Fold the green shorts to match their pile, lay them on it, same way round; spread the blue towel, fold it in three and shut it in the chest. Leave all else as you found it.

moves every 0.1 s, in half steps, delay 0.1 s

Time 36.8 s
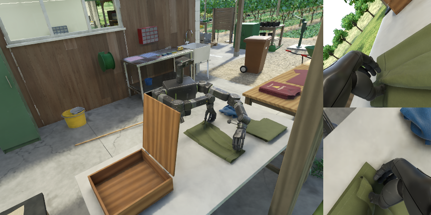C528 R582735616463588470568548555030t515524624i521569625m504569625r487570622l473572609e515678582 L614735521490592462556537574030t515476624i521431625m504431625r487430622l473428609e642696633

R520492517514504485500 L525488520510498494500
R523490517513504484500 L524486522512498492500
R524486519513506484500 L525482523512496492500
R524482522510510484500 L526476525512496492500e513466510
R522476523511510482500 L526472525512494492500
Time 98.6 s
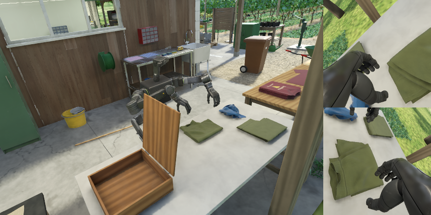C528 R530694586498600501597502478057t515511624i521583625m504584626r487584622l472586609e434667575 L591696614499600503451497587058t515490624i521417625m504417625r487417622l472414609e596671707

R552536444500524500500 L510534438500512500500
R551538446500524500500 L510534441500512500500e487510454
R551540449498522501500 L508536445500512500500
R549540450498522501500 L510536450500512500500
R547542457500520500500 L508540454500510500500
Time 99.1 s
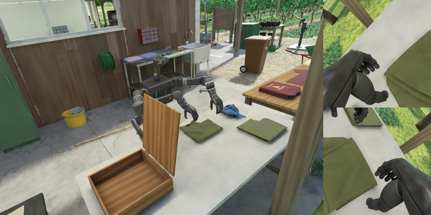C528 R542703573497600502592504460057t515511624i521583625m504584626r487584622l472586609e445671576 L594705600499600503460496592058t515490624i521417625m504417625r487417622l472414609e593674696

R544544459500518500500 L509544455500508500500
R541548462500516500500 L507548459500506500500
R538552465498514501500e543518510 L508550464500506500500
R536556469500512500500e542520512 L507554468
R533558471500510500500 L508554472500504500500
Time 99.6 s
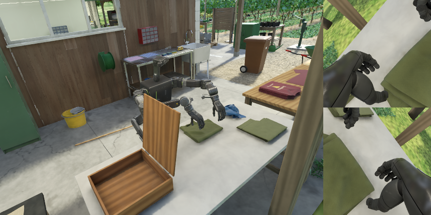C528 R553715563496600503585505448057t515511624i521583625m504584626r487584622l472586609e456675578 L596716590498600504466495594058t515490624i521417625m504417625r487417622l472414609e590679688

R529558475500508500500 L505552475500504500500
R526556478498508501500 L506550479500504500500
R523552483500508500500 L503546482
R521542487499508498500 L504540486500502500500
R510528494 L502526493
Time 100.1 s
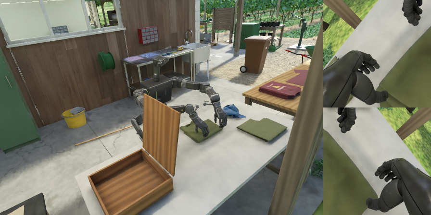C528 R559728557495600504581506442057t515511624i521583625m504584626r487584622l472586609e463681581 L598729584498600505469495595058t515490624i521417625m504417625r487417622l472414609e587685683

hold
R497500500500500500500
hold
hold
hold
